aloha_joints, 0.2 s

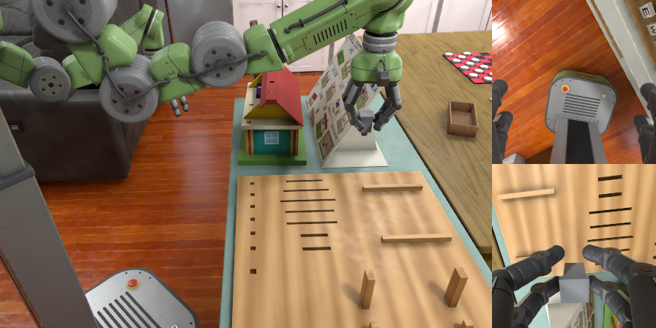R joints 39 19 76 19 117 151 -52, 478 -525 272, -1 0 -100, -65 76 0, 17, tips 19 -16 146, 18 16 146, -18 19 148, -18 -19 148. L joints -13 -35 71 78 118 151 -129, 400 123 128, 0 0 -100, 17 -98 0, 126, tips 18 74 147, 18 -74 147, -18 -74 147, -18 74 147. Torso joints 705. Base. Camera -202 -877 679, 56 60 -57, 71 -71 -4
[-0.224, -0.606, 1.240, 1.354, 2.056, 2.630, -2.260, 1.00, 0.018, 0.074, 0.147, 0.018, -0.074, 0.147, -0.018, -0.074, 0.147, -0.018, 0.074, 0.147, 0.686, 0.336, 1.325, 0.326, 2.042, 2.635, -0.913, 0.13, 0.019, -0.016, 0.146, 0.018, 0.016, 0.146, -0.018, 0.019, 0.148, -0.018, -0.019, 0.148, 0.705, 0.000, 0.000, 0.000]

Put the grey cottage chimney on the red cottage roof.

[-0.224, -0.611, 1.250, 1.351, 2.051, 2.636, -2.265, 1.00, 0.018, 0.074, 0.147, 0.018, -0.074, 0.147, -0.018, -0.074, 0.147, -0.018, 0.074, 0.147, 0.609, 0.426, 1.211, 0.345, 2.078, 2.596, -0.802, 0.13, 0.019, -0.017, 0.146, 0.018, 0.017, 0.147, -0.018, 0.015, 0.146, -0.018, -0.015, 0.147, 0.704, 0.000, 0.000, 0.000]
